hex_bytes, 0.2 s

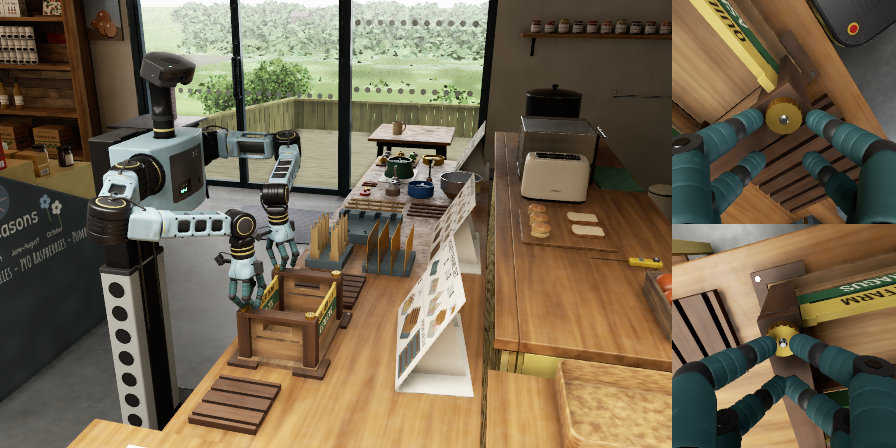R -222 721 1344, 8 100 -4, 46 0 89, 8, tips 17 -13 129, 19 12 129, -19 6 130, -19 -4 130. L -157 725 1614, 7 100 5, -60 0 80, 30, tips 18 23 131, 19 -23 131, -19 -22 131, -19 23 131. Base. Camera 1676, 0 35 94, 100 0 0

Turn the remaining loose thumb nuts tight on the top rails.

800800800800800800FFF8008008008008008008008008008008008007FF80A7FF7ED7FE731CF98007C98038008428028008348018007BD800800800800
